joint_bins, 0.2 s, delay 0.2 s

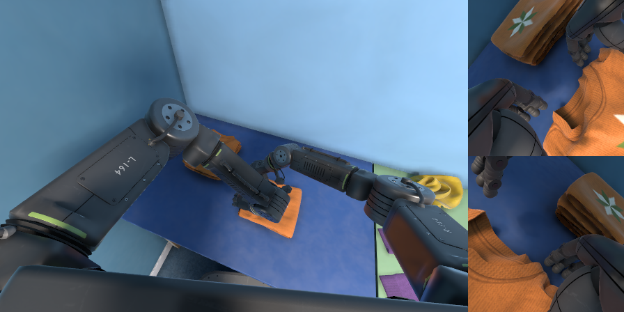R joints 52 25 -85 68 88 -44 -43, 495 -54 801, -10 -7 -99, 23 97 -10, 76, tips 13 -5 104, 18 83 105, 4 83 105, -11 84 102, -23 83 88. L joints 80 -7 -129 96 63 -81 168, 373 -32 849, -5 -15 -99, -62 -77 14, 78, tips 13 6 105, 18 -85 106, 3 -85 105, -10 -85 102, -23 -84 88. Torso joints 825. Base. Head 5 54. Camera 127 5 1485, 58 5 -81, 8 -100 0

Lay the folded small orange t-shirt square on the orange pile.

129 128 127 128 126 127 130 239 128 128 128 128 128 128 128 128 128 128 128 128 128 128 128 121 131 129 123 122 128 125 247 128 128 128 128 128 128 128 128 128 128 128 128 128 128 128 128 128 128 128 128 128
